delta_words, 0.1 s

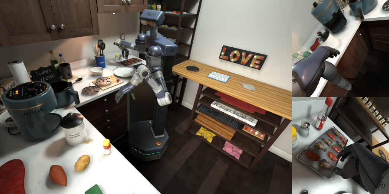R -240 691 1950, 2 100 1, 61 -2 79, 26, tips 15 26 124, 24 68 126, 6 67 125, -10 40 66, -21 39 60. L -109 607 861, 0 100 0, 97 0 25, 96, tips 15 12 123, 21 -106 124, 4 -106 125, -13 -107 122, -28 -104 102. Base. Camera 818, 3 56 83, 100 -5 0

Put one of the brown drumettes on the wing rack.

R right 6 down 31 away 8 cw 1 open 1t500499500i500500500r500500500l500500500 L right 0 B500500500
